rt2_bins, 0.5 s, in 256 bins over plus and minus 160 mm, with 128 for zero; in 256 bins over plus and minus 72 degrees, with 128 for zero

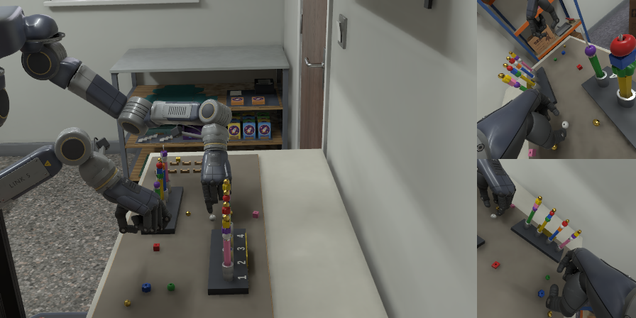R 424 -319 890, 0 0 -100, 100 1 0, 14, tips 17 26 106, 17 68 108, 7 44 74, -10 40 66, -21 39 59. L 544 -53 816, -1 1 -100, 0 100 1, 15, tips 15 -26 125, 15 -69 125, 7 -43 74, -10 -40 66, -21 -39 59. Base. Camera 631 -1271 1462, -1 92 -39, 100 0 -3

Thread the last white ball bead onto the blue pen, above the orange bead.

0 128 128 128 128 128 128 217 128 128 128 128 128 128 128 128 128 128 128 128 128 128 128 130 127 121 128 128 128 214 128 128 128 128 128 128 128 128 128 128 128 128 128 128 128 128 128 128
